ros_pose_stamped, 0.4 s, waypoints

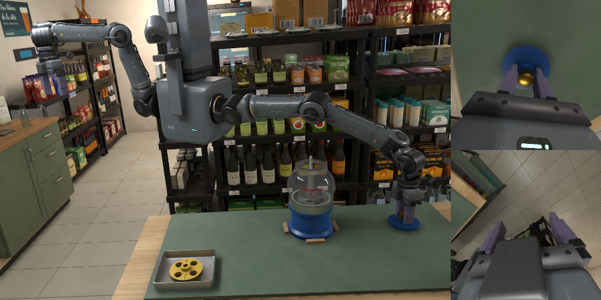R 429 -345 509, 0 0 -100, 0 -100 0, 94. L 52 900 40, 0 0 -100, 79 61 0, 35. Base. Camera 1256 967 716, -79 -51 -34, -52 85 -7
right_pose: {position: {x: 0.4285, y: -0.3454, z: 0.5088}, orientation: {x: 1.000, y: 0.000, z: 0.001, w: 0.000}}
right_gripper: {position: 0.0940}
left_pose: {position: {x: 0.0524, y: 0.8997, z: 0.0399}, orientation: {x: -0.441, y: -0.898, z: 0.001, w: 0.001}}
left_gripper: {position: 0.0347}
base: {forward: 0.0000, left: 0.0000, turn_left: 0.000}

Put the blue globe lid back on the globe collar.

right_pose: {position: {x: 0.4283, y: -0.3452, z: 0.5087}, orientation: {x: 1.000, y: 0.000, z: 0.001, w: 0.000}}
left_pose: {position: {x: 0.0914, y: 0.8320, z: 0.1521}, orientation: {x: -0.247, y: -0.969, z: 0.001, w: 0.002}}
left_gripper: {position: 0.0243}
